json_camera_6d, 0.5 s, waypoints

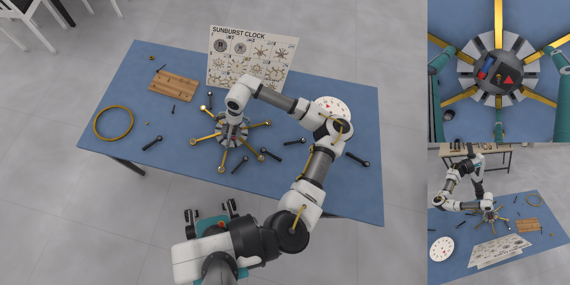R 87 -58 996, 0 36 93, 25 -90 35, 175, tips 0 -99 199, 86 50 198, -87 50 198. Base. Camera 1753, 0 -36 -93
{"arm": {"position": [0.087, -0.058, 0.996], "rotation": [-0.968, -0.233, 0.092, 0.250, -0.903, 0.350], "gripper": 0.175, "thumb": [0.000, -0.099, 0.199], "index": [0.086, 0.050, 0.198], "middle": [-0.087, 0.050, 0.198]}, "base": [0.000, 0.000, 0.000]}

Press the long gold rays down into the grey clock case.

{"arm": {"position": [0.089, -0.049, 1.020], "rotation": [-0.967, -0.233, 0.099, 0.253, -0.902, 0.349], "gripper": 0.172, "thumb": [0.000, -0.090, 0.202], "index": [0.076, 0.043, 0.203], "middle": [-0.072, 0.042, 0.204]}, "base": [0.000, 0.000, 0.000]}
